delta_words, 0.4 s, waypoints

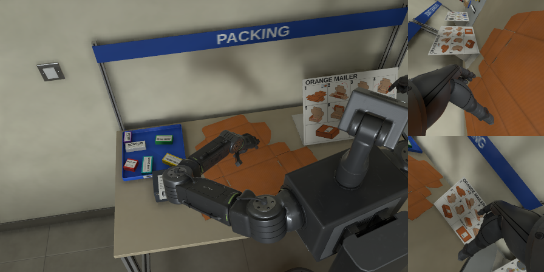R 640 938 945, 0 100 0, -40 0 92, 61, tips 13 -11 103, 13 89 104, 5 37 62, -9 34 55, -18 33 50. L 111 1201 936, -11 94 31, -90 3 -43, 81, tips 13 10 103, 18 -89 104, 3 -90 105, -11 -90 102, -24 -88 86. Base. Camera 1327, -4 76 65, 100 5 0

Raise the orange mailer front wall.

R right 0 tipaway 0 close 1t500500500i500500500m500500500r500500501l501500500 L right 11 down 30 near 56 tipnear 18 ccw 7 tipright 8m500500500l500500500 B500500500
